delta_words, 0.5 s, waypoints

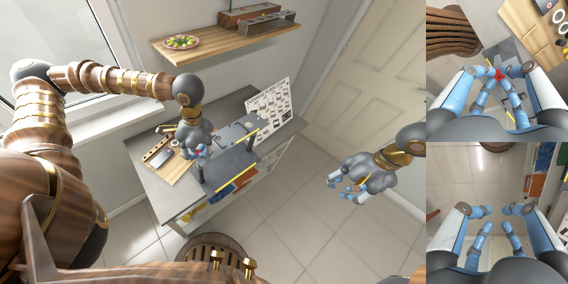R 481 560 223, 0 100 0, 19 0 98, 38, tips 0 -29 179, 28 0 179, 0 29 178, -28 0 179. L -61 513 346, 0 100 1, -80 0 60, 19, tips 0 23 177, 17 0 176, -1 -15 176, -22 1 175. Base. Camera 809, 0 79 61, 100 0 0

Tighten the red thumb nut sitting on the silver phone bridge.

R away 1 tipaway 0 open 1t500500500i501500500m500499499r501500500 L down 3 away 2 cw 30 close 15t500476485i468503477m504534475r533495478 B500500500
